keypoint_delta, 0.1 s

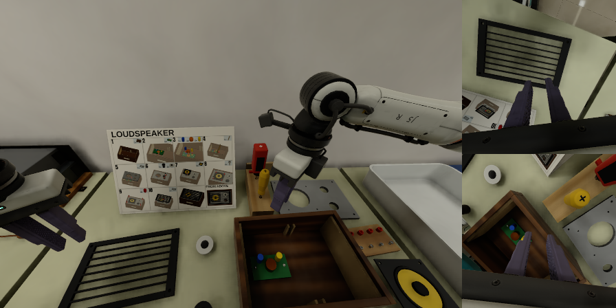R 124 339 226, -7 100 -4, 69 8 72, 28. L -350 353 141, 0 100 0, -86 0 -50, 24. Base. Camera 1305, 0 63 77, 100 0 0

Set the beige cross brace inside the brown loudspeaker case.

R512468536482499516500502491 B500500500
